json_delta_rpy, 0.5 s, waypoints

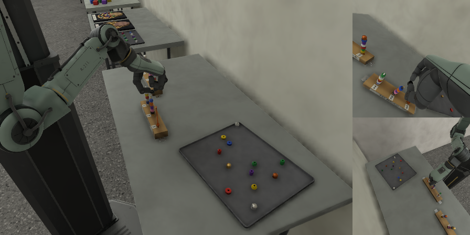R 21 380 136, 2 3 -100, 39 92 3, 3, tips 23 40 129, 25 69 131, 8 54 75, -14 52 68. Base. Camera 635 -65 594, -59 53 -61, 69 73 -3

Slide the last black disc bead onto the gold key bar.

{"arm": {"position": {"x": -10.4, "y": -1.9, "z": -13.6}, "rotation": {"roll": -0.3, "pitch": 0.5, "yaw": 0.2}, "grip": 0.00, "thumb": {"thumb_x": 0.1, "thumb_y": 6.9, "thumb_z": -3.0}, "index": {"index_x": 1.0, "index_y": -5.8, "index_z": -3.2}, "middle": {"middle_x": 0.0, "middle_y": 0.0, "middle_z": -0.1}, "ring": {"ring_x": 0.0, "ring_y": 0.1, "ring_z": 0.0}}}
